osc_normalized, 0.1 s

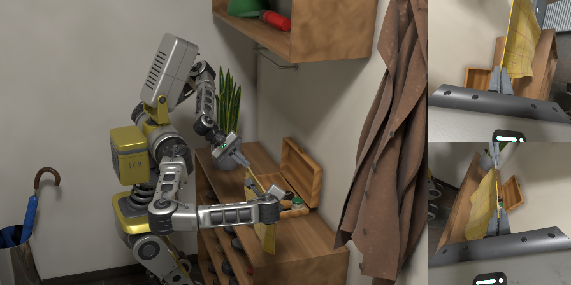R 284 -423 282, 46 83 -32, 62 -4 79, 2. L 310 -201 285, 59 -49 -64, -68 13 -72, 2. Base. Camera -353 -1560 1054, 34 85 -41, 93 -37 -1

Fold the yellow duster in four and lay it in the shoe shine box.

[0.062, -0.003, -0.043, -0.002, 0.017, -0.013, 1.00, 0.063, -0.005, -0.043, -0.002, 0.017, 0.000, 1.00, 0.000, 0.000, 0.000]
